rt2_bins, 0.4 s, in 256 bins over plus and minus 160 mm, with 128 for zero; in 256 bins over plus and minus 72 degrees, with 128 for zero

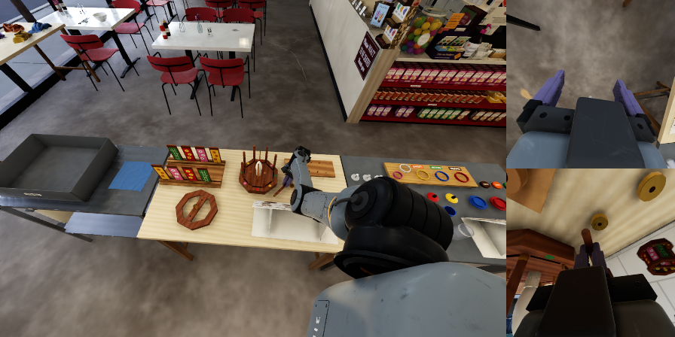R 242 -633 45, 14 35 -93, -93 36 0, 11. L 277 169 229, 18 0 -98, 0 -100 0, 94. Base. Head -66 55. Camera 190 -66 960, 24 -52 -82, -91 -41 0

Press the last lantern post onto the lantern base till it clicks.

0 128 128 133 128 128 128 255 128 128 128 128 128 128 0 128 128 128 128 128
